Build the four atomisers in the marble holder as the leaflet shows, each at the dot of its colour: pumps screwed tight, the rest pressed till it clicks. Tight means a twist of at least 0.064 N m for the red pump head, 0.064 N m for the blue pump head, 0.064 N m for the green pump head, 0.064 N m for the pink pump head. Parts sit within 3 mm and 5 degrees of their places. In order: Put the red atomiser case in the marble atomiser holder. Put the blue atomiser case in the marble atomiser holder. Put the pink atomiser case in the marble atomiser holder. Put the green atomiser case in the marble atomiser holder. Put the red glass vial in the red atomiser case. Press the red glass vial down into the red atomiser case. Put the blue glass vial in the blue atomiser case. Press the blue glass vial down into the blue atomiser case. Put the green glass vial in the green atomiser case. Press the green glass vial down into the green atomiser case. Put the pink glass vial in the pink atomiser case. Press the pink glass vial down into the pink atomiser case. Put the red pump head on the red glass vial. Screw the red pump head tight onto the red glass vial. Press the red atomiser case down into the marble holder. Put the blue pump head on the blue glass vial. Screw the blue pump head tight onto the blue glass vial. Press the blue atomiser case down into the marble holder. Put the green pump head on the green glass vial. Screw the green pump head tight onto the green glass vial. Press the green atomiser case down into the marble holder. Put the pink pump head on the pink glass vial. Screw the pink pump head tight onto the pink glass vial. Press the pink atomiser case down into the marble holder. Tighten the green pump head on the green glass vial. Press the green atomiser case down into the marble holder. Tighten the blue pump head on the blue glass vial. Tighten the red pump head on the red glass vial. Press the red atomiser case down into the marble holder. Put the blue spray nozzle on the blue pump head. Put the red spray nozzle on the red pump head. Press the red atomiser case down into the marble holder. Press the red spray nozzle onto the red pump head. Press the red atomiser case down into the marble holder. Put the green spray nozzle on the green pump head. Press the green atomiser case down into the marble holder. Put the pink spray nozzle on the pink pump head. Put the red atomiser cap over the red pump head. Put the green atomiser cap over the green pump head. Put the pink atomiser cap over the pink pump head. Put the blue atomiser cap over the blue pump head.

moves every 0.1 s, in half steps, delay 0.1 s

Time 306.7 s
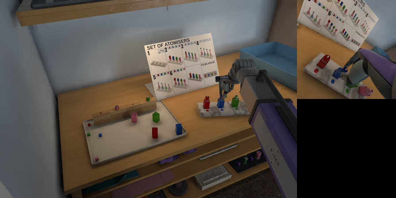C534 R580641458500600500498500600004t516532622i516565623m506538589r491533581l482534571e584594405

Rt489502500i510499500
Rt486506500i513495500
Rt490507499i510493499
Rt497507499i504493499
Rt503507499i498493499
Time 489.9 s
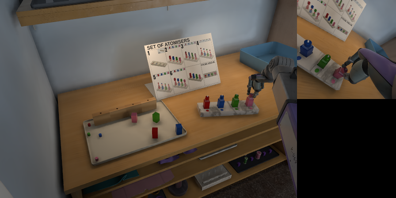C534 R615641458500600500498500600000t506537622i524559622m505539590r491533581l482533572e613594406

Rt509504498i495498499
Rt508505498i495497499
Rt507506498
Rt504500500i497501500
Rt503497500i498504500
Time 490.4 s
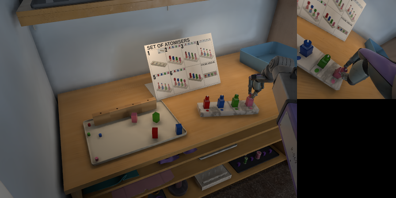C534 R615642458500600500498500600001t514534622i517562622m505538590r491533581l482533572e613594406

Rt502496499i499505500
Rt498497499i502504500
Rt492499500i507501500
Rt487503500i512497500
Rt487507500i512494500
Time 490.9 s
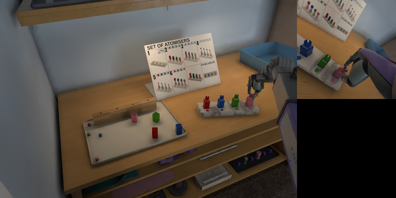C534 R615641458499600500498500600007t511531622i520567623m505538590r491533581l482533572e613594406

Rt492508500i507493500
Rt499507499i500493499
Rt504507499i496493498
Rt506508499i495493499
Rt506505499i497497499
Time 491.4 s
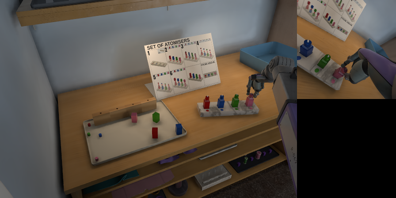C534 R615641458499600500498500600000t503538622i527557622m505539590r491533581l482533572e613594406

R501500498
Rt506504499i497499500
Rt507504498i496499499
Rt509503498i495499499
Rt509503498i495498499
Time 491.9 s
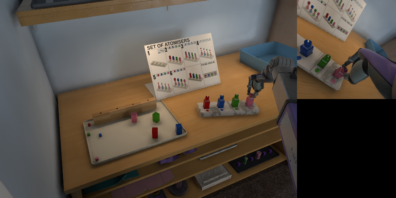C534 R615642458499600500498500600000t507537622i523560622m505539590r491533581l482533572e613594406

Rt509504499i495496499
Ri496495499
Rt506505498
Rt502498500i498502500
Rt502495500i499505500
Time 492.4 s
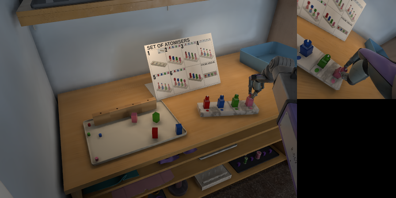C534 R615642458500600500498500600001t515534622i516563622m505538590r491533581l482533572e613594406

Rt500496500i500505500
Rt495498500i505503500
Rt489502499i510498499
Rt486506499i513495499
Rt490507500i509493500
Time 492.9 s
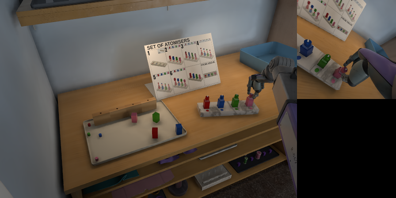C534 R615642458499600500498500600006t509532622i523566622m505538590r491533581l482533572e613595406

Rt496507500i503494500
Rt503507500i498493499
Rt506508499i496493498
Rt506506499
Rt505505499i497497499
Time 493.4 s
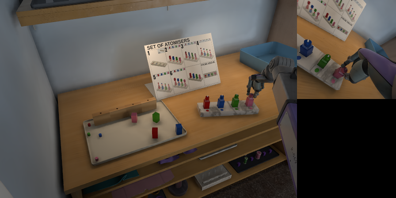C534 R615642458499600500498500600000t504538622i527558622m505539590r491533581l482533572e613595406

Rt506504499i497498500
Rt507504499i496499500
Rt508503498i495499499
Rt508503498i494498499
Rt508504498i494497499
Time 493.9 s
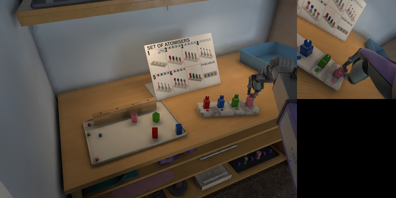C534 R615642458499600500498500600000t508536622i522561622m505539590r491533581l482533572e613595406

Rt508505498
hold
Rt503500500i498502500
Rt502497500i498505500
Rt502496500i499505500
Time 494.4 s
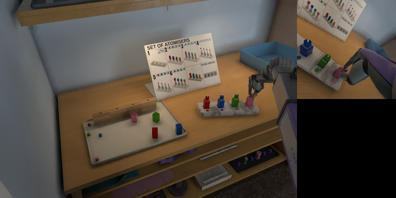C534 R615642458499600500498500600003t515534622i516564623m505538590r491533581l482533572e613595406

Rt498497500i503503500
Rt491500500i508500500
Rt486504500i512496500
Rt487507500i511494500
Rt494507499i506493499
